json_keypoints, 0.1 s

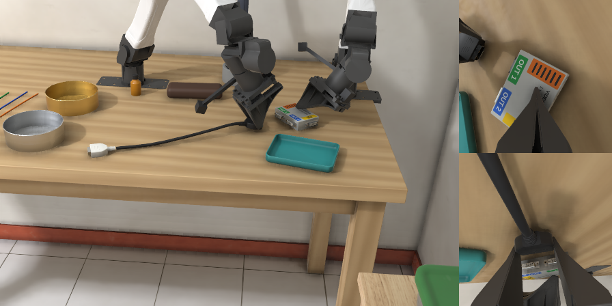R 315 50 22, -25 47 -85, -88 -47 -1, 39. L 240 162 39, 7 -54 -84, -73 55 -41, 0. Camera 1566 48 626, -87 -4 -49, -6 100 3
{"right": {"points": [344.4, -6.0, 123.7, 340.7, 64.5, 22.3, 288.7, 36.5, 21.9]}, "left": {"points": [231.9, 227.5, 139.7, 232.6, 167.7, 35.2, 247.1, 156.8, 43.4]}}

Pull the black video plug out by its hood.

{"right": {"points": [347.9, -12.8, 125.0, 345.5, 52.5, 20.8, 297.5, 27.8, 20.4]}, "left": {"points": [231.9, 227.6, 139.7, 232.5, 167.8, 35.2, 247.1, 156.8, 43.5]}}
